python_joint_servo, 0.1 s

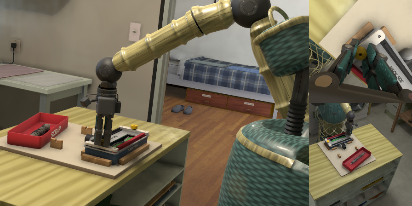R joints 155 -11 29 98 -4 -55 155, 662 121 95, 0 1 -100, 85 -53 0, 21. Torso joints 439. Camera -547 1063 575, 70 -68 -22, -67 -73 11
arm.servo_j([2.701, -0.192, 0.508, 1.710, -0.061, -0.955, 2.707])
arm.gripper.move(0.021)
torso.move(0.439)

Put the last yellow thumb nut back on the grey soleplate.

arm.servo_j([2.702, -0.202, 0.503, 1.707, -0.058, -0.954, 2.719])
arm.gripper.move(0.000)
